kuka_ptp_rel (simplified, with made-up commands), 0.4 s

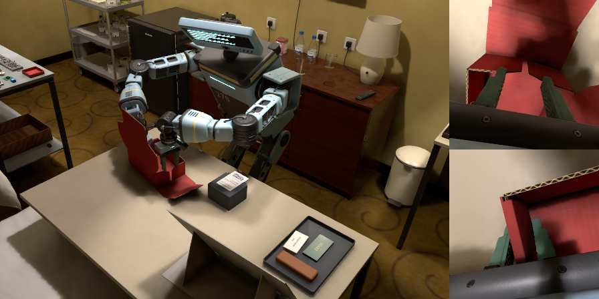R joints 117 21 -109 79 -70 87 -120, 486 -132 22, -39 -7 -92, 9 99 -12, 26. L joints 117 24 -94 88 90 -85 -30, 541 99 87, 0 -1 -100, 100 -6 0, 51. Torso joints 395. Base. Camera 1335 1268 1109, -57 -60 -56, -74 67 3

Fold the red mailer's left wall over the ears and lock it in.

R: PTP_REL {A1 -1.01, A2 2.38, A3 2.96, A4 1.40, A5 1.48, A6 -2.59, A7 -3.22}
R: GRIP(13.9)
L: PTP_REL {A1 -0.37, A2 10.87, A3 3.41, A4 0.40, A5 7.32, A6 -0.33, A7 20.25}
L: GRIP(37.6)
SET_torso({t1 1.8})
